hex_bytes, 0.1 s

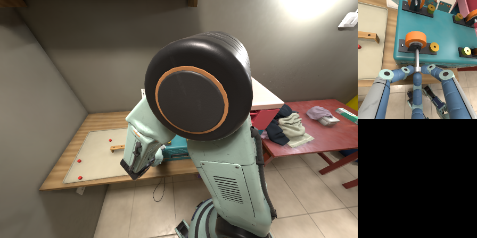R -104 566 334, 13 77 62, 95 7 -30, 8, tips 0 -16 146, 14 8 147, -2 2 139. Base. Camera 757, 0 69 72, 100 0 0

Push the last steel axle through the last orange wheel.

8037ED80480E82280DFFF800800800800800800800800800800800800
